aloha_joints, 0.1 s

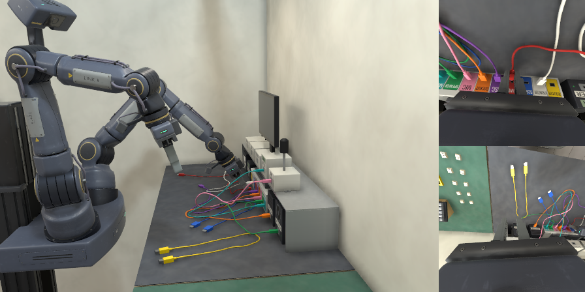R joints -104 17 -123 103 5 65 -34, 397 -308 273, 30 6 -95, -21 98 0, 20. L joints -16 48 -20 88 -19 16 17, 645 185 35, 52 -1 -85, 1 100 0, 10. Torso joints 455. Base. Camera 448 -1214 521, 7 97 -22, 100 -8 -4
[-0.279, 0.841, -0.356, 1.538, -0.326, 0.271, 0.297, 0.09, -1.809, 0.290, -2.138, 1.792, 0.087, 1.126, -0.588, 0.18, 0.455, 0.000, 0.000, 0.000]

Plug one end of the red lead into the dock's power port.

[-0.279, 0.843, -0.355, 1.534, -0.326, 0.273, 0.297, 0.00, -1.808, 0.289, -2.138, 1.792, 0.086, 1.126, -0.588, 0.18, 0.455, 0.000, 0.000, 0.000]
